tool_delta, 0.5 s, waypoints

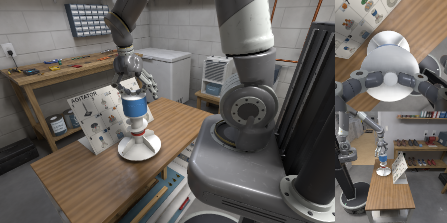R -150 295 687, 3 99 15, 100 -3 3, 21, tips 0 -25 158, 30 94 176, 0 20 161, -30 95 176. Base. Camera 605, -1 49 87, 100 1 0

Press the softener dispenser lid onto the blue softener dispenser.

R501501489500500500516t500493500i500522488m500509499r500524486 B500500500
